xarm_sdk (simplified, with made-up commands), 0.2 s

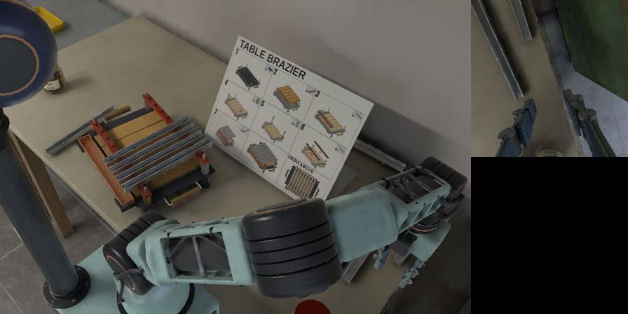R 396 -313 147, 4 0 -100, -5 -100 0, 45. Base. Camera -168 -384 963, 51 46 -72, 68 -74 1
arm.set_servo_cartesian([395.9, -312.7, 146.6, -179.9, -2.1, -3.0])
arm.set_gripper_position(276)
base.move(0.0, 0.0, 0.0)

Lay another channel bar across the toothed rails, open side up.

arm.set_servo_cartesian([419.1, -283.3, 120.6, -179.9, -1.4, 0.0])
base.move(0.0, -0.1, 0.0)
